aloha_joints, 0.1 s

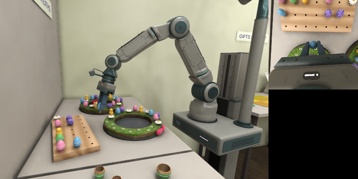R joints 3 28 -13 99 23 39 -42, 630 -96 126, 31 7 -95, 22 -98 0, 27. Torso joints 465. Base. Camera 753 641 358, -37 -91 -19, -93 37 3
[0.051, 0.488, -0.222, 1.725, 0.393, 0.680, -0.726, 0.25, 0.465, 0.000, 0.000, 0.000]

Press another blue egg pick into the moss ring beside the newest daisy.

[0.099, 0.456, -0.202, 1.832, 0.416, 0.617, -0.799, 0.13, 0.465, 0.000, 0.000, 0.000]
